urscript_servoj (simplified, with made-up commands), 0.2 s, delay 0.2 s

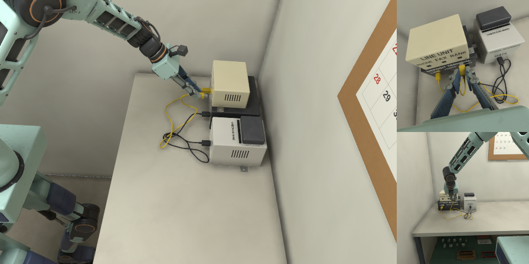R joints -29 35 23 102 -77 42 -75, 554 356 996, 65 -1 -76, -1 -100 0, 17. Torso joints 370. Base. Camera 515 -447 1720, 5 65 -76, 100 0 7
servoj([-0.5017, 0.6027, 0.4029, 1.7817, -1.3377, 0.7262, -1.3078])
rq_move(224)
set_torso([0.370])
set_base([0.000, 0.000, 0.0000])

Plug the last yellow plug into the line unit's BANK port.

servoj([-0.5014, 0.6094, 0.3993, 1.7716, -1.3417, 0.7253, -1.3105])
rq_move(254)
set_base([0.000, 0.000, -0.0004])
